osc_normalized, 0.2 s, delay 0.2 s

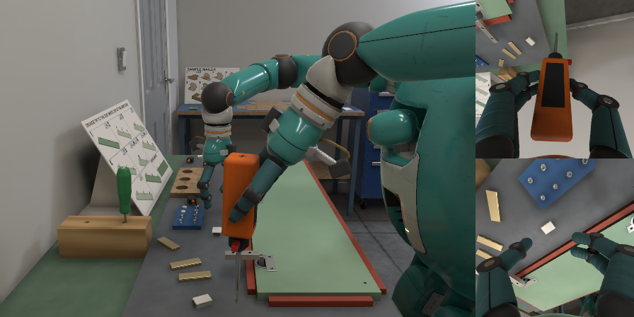R 523 -59 106, -1 -1 -100, -56 -83 1, 58, tips 0 -44 144, 12 32 133, -12 31 132. L 481 346 251, 53 -13 -84, 24 97 0, 35, tips 0 25 145, 12 -27 147, -12 -27 146. Base. Camera 498 859 461, -2 -96 -27, -100 2 1

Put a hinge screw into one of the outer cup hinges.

[0.126, -0.036, -0.088, -0.006, -0.002, -0.155, 0.56, 0.000, 0.045, -0.016, 0.000, -0.042, 0.003, 0.000, -0.042, 0.000, 0.000, 0.000, 0.000, 0.000, 0.000, 0.000, 0.68, 0.000, 0.000, 0.000, 0.000, 0.000, 0.000, 0.000, 0.000, 0.000, 0.000, 0.000, 0.000]
